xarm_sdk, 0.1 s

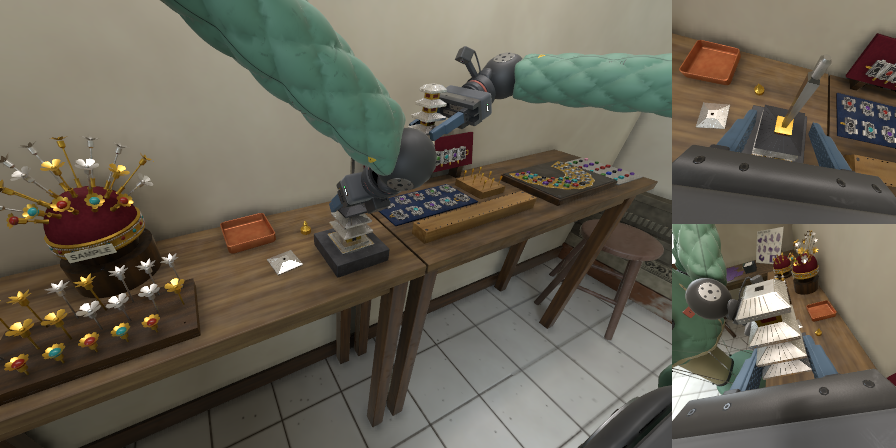R 614 -468 1066, -1 91 -42, 100 1 0, 53. L 612 -302 936, 72 1 -70, 2 -100 0, 74. Camera 139 -46 1238, 76 -35 -55, -42 -91 0
right.set_servo_cartesian([614.2, -468.2, 1066.5, 179.5, -65.2, 91.0])
right.set_gripper_position(411)
left.set_servo_cartesian([612.3, -301.5, 936.4, -179.8, -45.9, 0.8])
left.set_gripper_position(569)

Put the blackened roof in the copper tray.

right.set_servo_cartesian([614.1, -468.3, 1066.6, 179.5, -65.2, 91.1])
right.set_gripper_position(335)
left.set_servo_cartesian([611.5, -301.7, 935.8, -179.7, -46.0, 0.8])
left.set_gripper_position(260)
